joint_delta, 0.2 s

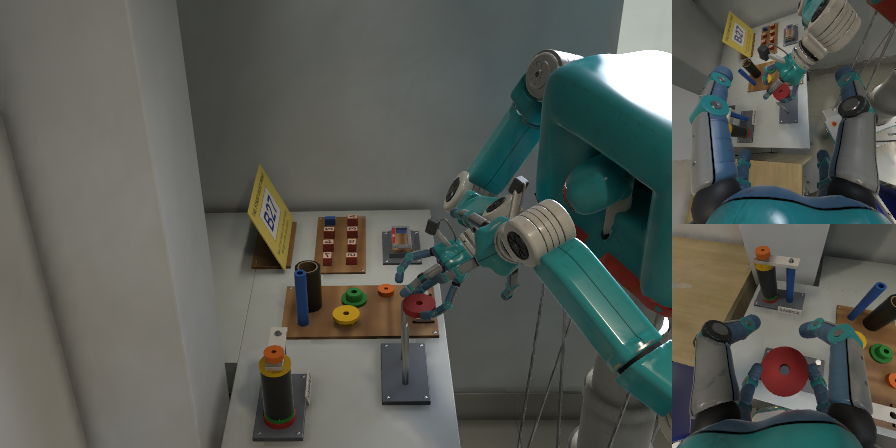R joints 21 21 -58 129 -25 -101 -159, 398 -123 197, 82 -10 -57, -49 -64 -59, 76, tips 0 -42 123, 30 0 122, 0 47 123, -46 0 123. L joints 51 45 -33 123 -84 70 -88, 359 53 376, -5 -78 -63, -95 -16 27, 126, tips 0 73 123, 73 0 123, 0 -73 123, -73 0 123. Torso joints 516. Base. Camera 903 1018 1091, -26 -82 -51, -94 33 -4

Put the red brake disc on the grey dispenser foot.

R525485515456520519502485t500500500i499500500m500488499r512500499 B500500500
